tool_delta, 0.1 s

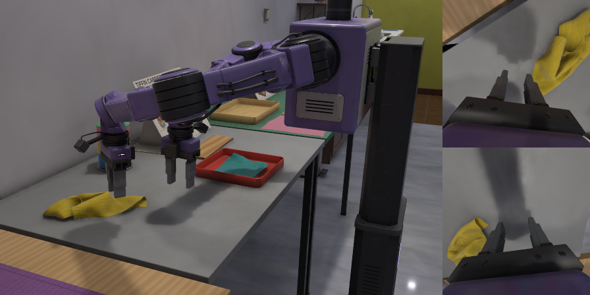R -105 486 1235, -1 100 0, 88 1 -48, 50. L -260 476 1146, -1 100 0, -49 -1 87, 36. Base. Camera 577, 0 30 95, 100 -1 0

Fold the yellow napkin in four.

R500494503499500500500 L503504504501499500500 B548500500
